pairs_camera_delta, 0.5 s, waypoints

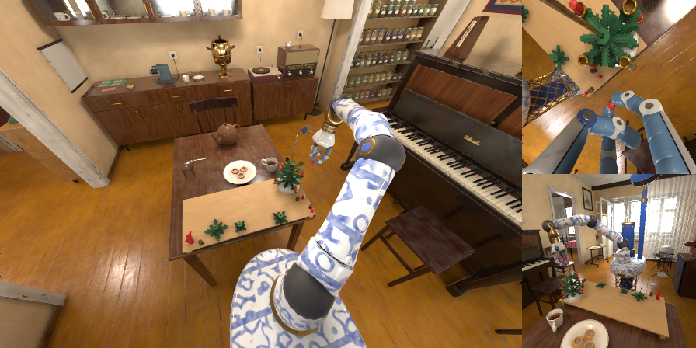R 241 -64 797, -21 76 61, 81 -22 54, 20, tips 0 28 102, 11 5 147, -12 5 147. Base. Head -18 47. Camera 778, 0 -68 -73

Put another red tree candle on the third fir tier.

position x=-37 y=-21 z=+13 rotation rx=+0.1 ry=+0.7 rz=+0.6 grip=-15 index index_x=-11 index_y=-1 index_z=-5 middle middle_x=+12 middle_y=-2 middle_z=-5 | base forward=+0 left=+0 turn_left=+0.0
